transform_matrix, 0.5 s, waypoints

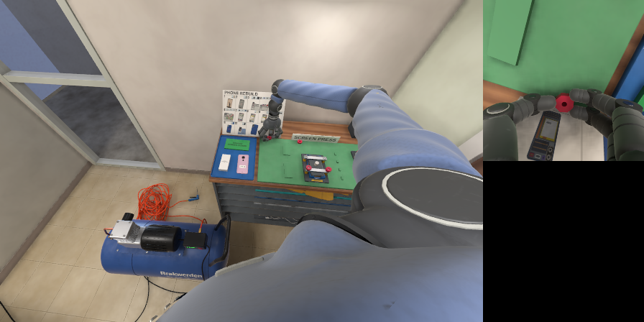R 791 -610 19, 0 0 -100, 31 95 0, 20, tips 0 -23 158, 15 19 159, -15 21 160. Base. Head -28 52. Camera 124 -45 879, 54 -28 -79, -47 -88 0
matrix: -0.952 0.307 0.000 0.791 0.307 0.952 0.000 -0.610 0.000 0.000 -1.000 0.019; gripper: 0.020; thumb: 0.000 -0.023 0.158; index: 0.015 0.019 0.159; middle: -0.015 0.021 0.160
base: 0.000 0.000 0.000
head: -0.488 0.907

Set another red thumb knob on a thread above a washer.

matrix: -0.999 -0.045 0.001 0.776 -0.045 0.999 0.001 -0.614 -0.001 0.001 -1.000 0.074; gripper: 0.005; thumb: 0.000 -0.019 0.156; index: 0.015 0.015 0.158; middle: -0.015 0.016 0.158
head: -0.487 0.907
